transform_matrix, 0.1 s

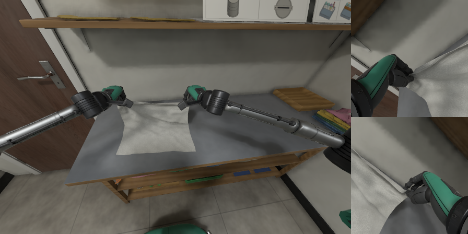R 597 -152 955, 46 5 -88, 88 9 47, 0, tips 17 49 120, 29 54 125, 4 53 125, -13 49 121, -27 51 109. L 630 151 954, 46 -4 -89, -88 11 -46, 0, tips 14 -41 124, 21 -53 126, 3 -50 126, -13 -47 122, -28 -49 109. Base. Head -9 34. Camera 151 -13 1282, 72 -12 -68, -15 -99 2
right matrix: -0.100 0.880 0.464 0.597 0.995 0.087 0.051 -0.152 0.004 0.467 -0.884 0.955; gripper: 0.000; thumb: 0.017 0.049 0.120; index: 0.029 0.054 0.125; middle: 0.004 0.053 0.125; ring: -0.013 0.049 0.121; little: -0.027 0.051 0.109
left matrix: -0.114 -0.880 0.461 0.630 -0.993 0.105 -0.045 0.151 -0.009 -0.463 -0.886 0.954; gripper: 0.000; thumb: 0.014 -0.041 0.124; index: 0.021 -0.053 0.126; middle: 0.003 -0.050 0.126; ring: -0.013 -0.047 0.122; little: -0.028 -0.049 0.109
base: 0.000 0.000 0.000
head: -0.151 0.600

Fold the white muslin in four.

right matrix: -0.091 0.881 0.465 0.604 0.996 0.079 0.046 -0.153 0.004 0.467 -0.884 0.949; thumb: 0.019 0.071 0.107; index: 0.019 0.038 0.117; middle: 0.004 0.046 0.121
left matrix: -0.107 -0.880 0.462 0.637 -0.994 0.099 -0.042 0.151 -0.009 -0.464 -0.886 0.949; thumb: 0.020 -0.077 0.104; index: 0.019 -0.030 0.115; middle: 0.005 -0.041 0.120; ring: -0.013 -0.048 0.122; little: -0.028 -0.050 0.109
head: -0.154 0.600
